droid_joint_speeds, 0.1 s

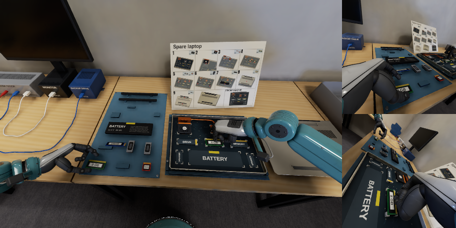R joints 38 53 -43 116 68 -52 -18, 460 -163 40, 7 12 -99, 49 86 14, 0, tips 21 44 81, 17 48 125, 6 43 75. L joints -55 81 19 115 -6 19 119, 351 296 36, -5 -77 -64, -100 7 0, 25, tips 15 -19 124, 15 -75 125, 6 -43 74. Torso joints 225. Base. Camera 179 3 529, 63 3 -77, 4 -100 0

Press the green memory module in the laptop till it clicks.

[0.01, -0.01, 0.00, -0.01, 0.00, 0.00, -0.01, 1.00, 0.000, 0.000, 0.000, 0.000, 0.000, 0.000, 0.000, 0.000, 0.000, -0.04, -0.02, 0.03, -0.01, -0.01, 0.02, 0.00, 0.74, 0.000, 0.000, 0.000, 0.000, 0.000, 0.000, 0.000, 0.000, 0.000, 0.000, 0.000, 0.000, 0.00]
